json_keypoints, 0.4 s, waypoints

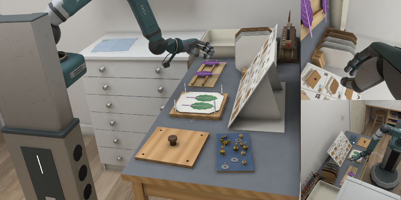R 442 -521 161, 3 -88 -47, 97 -10 24, 13, tips 15 32 124, 21 59 125, 4 61 125. Base. Camera -1039 -842 711, 83 35 -44, 33 -94 -12
{"arm": {"points": [438.8, -414.8, 217.0, 425.9, -519.1, 156.8, 458.0, -522.4, 164.8], "thumb": [15.5, 32.1, 123.9], "index": [21.3, 59.4, 124.7], "middle": [4.2, 61.2, 125.3]}, "base": [0.0, 0.0, 0.000]}

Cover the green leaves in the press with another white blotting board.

{"arm": {"points": [485.5, -400.4, 180.9, 481.3, -521.2, 173.9, 514.2, -517.9, 175.6], "thumb": [15.3, 31.6, 123.9], "index": [21.3, 59.2, 124.6], "middle": [4.2, 61.3, 125.6]}, "base": [-0.2, 0.0, 0.000]}
